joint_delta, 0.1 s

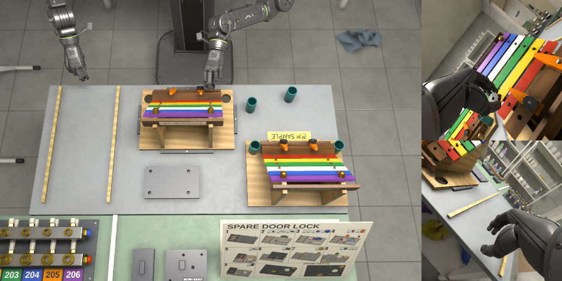R joints -17 72 -3 115 49 -39 22, 449 -374 90, 10 0 -100, 98 20 10, 30, tips 13 18 104, 20 61 105, 5 61 106, -8 34 56, -18 33 50. L joints 18 29 -43 121 -15 -59 40, 529 84 146, 56 1 -83, -79 28 -54, 16, tips 13 -24 104, 20 -51 105, 4 -54 105, -9 -36 47, -18 -35 42. Torso joints 761. Base. Camera 1126 77 1246, -34 1 -94, 1 100 0

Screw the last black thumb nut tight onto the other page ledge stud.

R499500501500500500500499t500500500i500499500m500500500r500500500l499500500 L474426418470329557490486t499491498i499504499m501508497r500500500l501501501 B500500500
